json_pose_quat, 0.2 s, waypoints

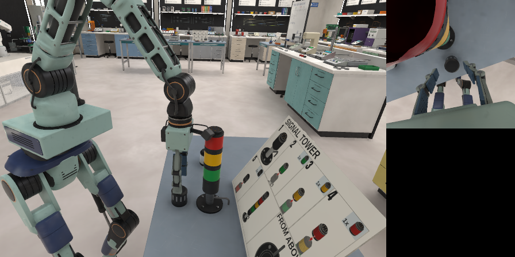R 475 64 88, 1 0 -100, 35 -94 0, 76. Base. Camera 772 -422 524, -42 80 -43, 88 48 3
{"arm": {"position": [0.475, 0.064, 0.088], "rotation": [0.001, 0.984, 0.177, 0.003], "gripper": 0.076}, "base": [0.000, 0.000, 0.000]}

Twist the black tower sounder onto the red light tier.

{"arm": {"position": [0.474, 0.060, 0.045], "rotation": [-0.001, 0.985, 0.171, 0.001], "gripper": 0.066}}
